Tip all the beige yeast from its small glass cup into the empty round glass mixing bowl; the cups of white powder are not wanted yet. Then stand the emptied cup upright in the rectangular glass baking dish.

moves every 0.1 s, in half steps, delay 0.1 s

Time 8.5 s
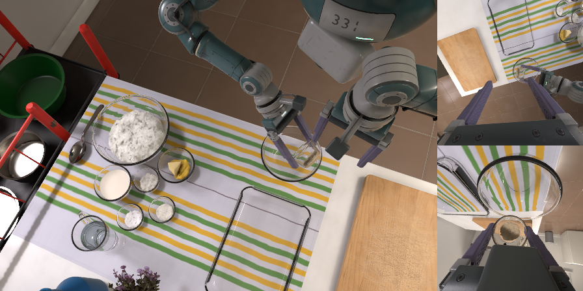C568 R536715326553567448564509577069e465656390 L541658307497600499417498556080e594622309

R507490497481496454500
R505486493474498459500
R505486493473500460500
R505486496474500465500
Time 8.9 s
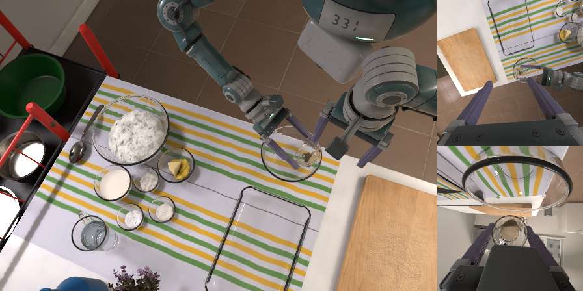C568 R537713326571540442563500577069e464655393 L541658307497600499417498556080e594622309

R503486497475500469500
R503486497476500470500
R503486500479500474500
R503484500481500477500
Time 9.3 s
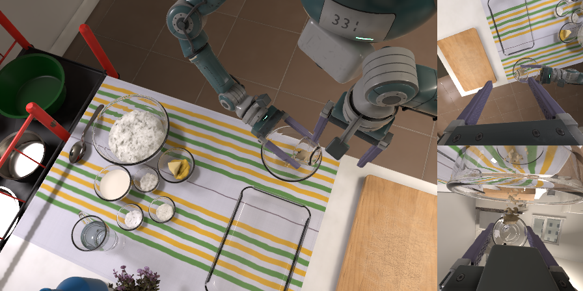C568 R538711325577511437563500577069e469662391 L541658307497600499417498556080e593622309

R500482500484500480500
R500482500486500483500
R500482500487500484500
R500486500490500488500
